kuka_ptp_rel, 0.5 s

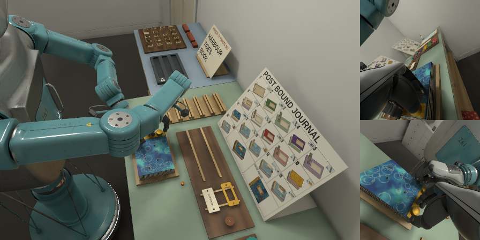R joints 93 7 -95 57 112 -98 -125, 497 -58 63, 13 0 -99, -99 8 -13, 31, tips 15 24 124, 21 70 125, 4 70 125. L joints 61 20 -79 115 30 -57 33, 407 -97 54, 12 -22 -97, -48 84 -25, 0, tips 21 -44 80, 19 -39 120, 6 -44 75. Torso joints 256. Base. Camera 425 -648 781, 17 65 -74, 97 -25 1

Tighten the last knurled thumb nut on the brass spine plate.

R: PTP_REL {A1 -0.45, A2 -10.46, A3 -4.04, A4 -16.90, A5 -1.57, A6 -11.12, A7 -23.09}
R: GRIP(22.7)
R: SET_thumb({thumb_x -0.1, thumb_y 3.9, thumb_z 0.0})
R: SET_index({index_x -0.3, index_y -4.6, index_z 0.5})
R: SET_middle({middle_x 0.6, middle_y -5.0, middle_z 0.0})
